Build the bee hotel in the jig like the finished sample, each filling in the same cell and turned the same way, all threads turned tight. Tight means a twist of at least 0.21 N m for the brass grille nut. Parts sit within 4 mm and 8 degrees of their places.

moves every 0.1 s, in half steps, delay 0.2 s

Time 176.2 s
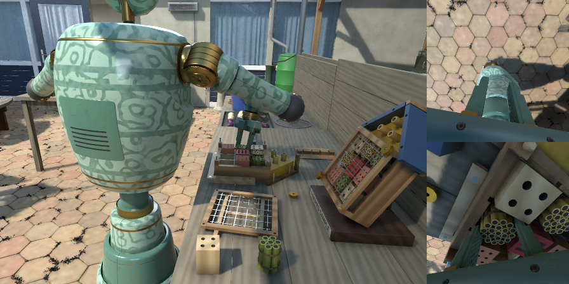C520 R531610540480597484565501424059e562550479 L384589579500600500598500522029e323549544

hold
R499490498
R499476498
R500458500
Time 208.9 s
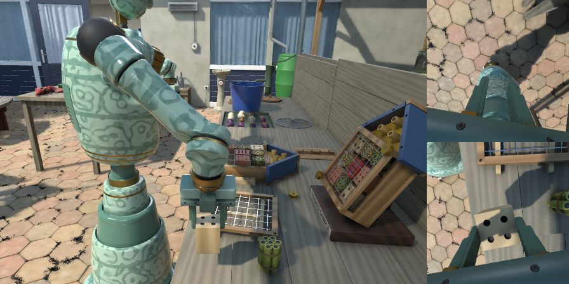C520 R499592389500597524600500501052e444495401 L440589638500600500589500454029e370549650

R512470595503468501500
R512492605501464502500
R513500607500462500500
R514500608502462499500
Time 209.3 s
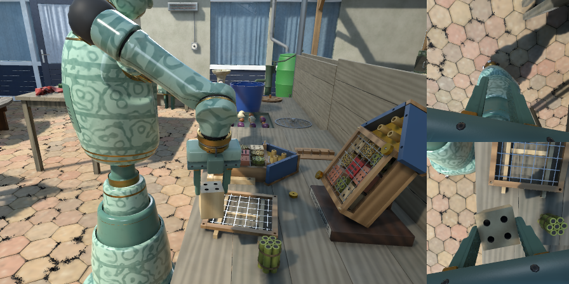C520 R501582405495597523598500520052e444489403 L440589638500600500589500454029e370549650

R513500607503464501500
R513500607503464501500
R513498607500464500500
R513498607500462500500
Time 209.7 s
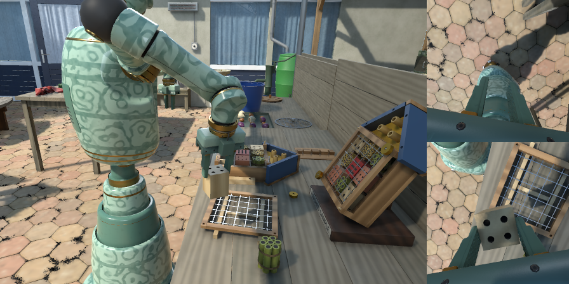C520 R503582428489597521589501546052e452489403 L440589638500600500589500454029e370549650

R512500605503462501500e567534499
R513500604503464501500e573544502
R514498605502464499500e582552508
R513500607500464500500
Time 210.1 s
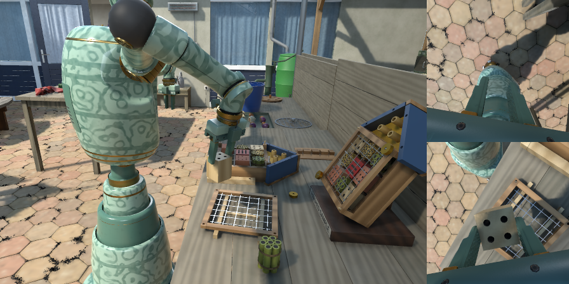C520 R506582451483597517572500569052e467495403 L440589638500600500589500454029e370549650

R514500605500464500500
R514500605502464499500
R513500604503464501500
R513500604503464501500
